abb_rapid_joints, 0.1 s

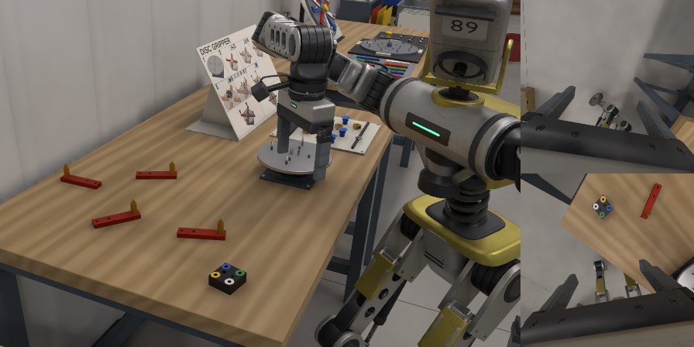R joints 119 16 -91 88 -63 98 -106, 403 -19 246, 0 0 -100, 0 -100 0, 110. L joints 70 84 -48 93 -91 112 -131, 365 500 162, 0 0 -100, 66 -76 0, 110. Torso joints 333. Base. Camera 920 703 662, -46 -76 -45, -87 49 5
T_ROB_R: MoveAbsJ [118.6,16.3,-90.7,88.2,-62.7,97.9,-106.3], vmax, fine, tool0;
T_ROB_R: g_MoveTo 110.0;
T_ROB_L: MoveAbsJ [69.7,83.9,-47.8,92.7,-90.9,112.1,-131.2], vmax, fine, tool0;
T_ROB_L: g_MoveTo 110.0;
Set_torso [332.8];
Set_base [0.0,0.0,0.0];

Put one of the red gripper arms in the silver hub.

Set_base [0.1,0.0,-4.2];
